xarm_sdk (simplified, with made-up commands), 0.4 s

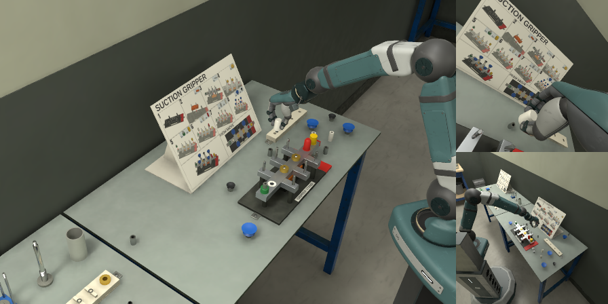R 297 -514 985, 0 -1 -100, 40 -92 1, 15, tips 15 30 124, 23 60 125, 6 60 125. Base. Camera 898 680 1906, -27 -74 -62, -95 31 5
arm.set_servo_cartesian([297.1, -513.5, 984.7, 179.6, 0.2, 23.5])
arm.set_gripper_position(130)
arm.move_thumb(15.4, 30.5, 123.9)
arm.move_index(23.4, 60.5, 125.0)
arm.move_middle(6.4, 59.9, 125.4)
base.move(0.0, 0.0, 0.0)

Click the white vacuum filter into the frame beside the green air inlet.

arm.set_servo_cartesian([341.7, -420.4, 998.0, 180.0, -0.2, 32.1])
arm.set_gripper_position(5)
arm.move_thumb(17.5, 58.6, 112.5)
arm.move_index(21.1, 46.8, 119.8)
arm.move_middle(5.4, 44.6, 117.9)
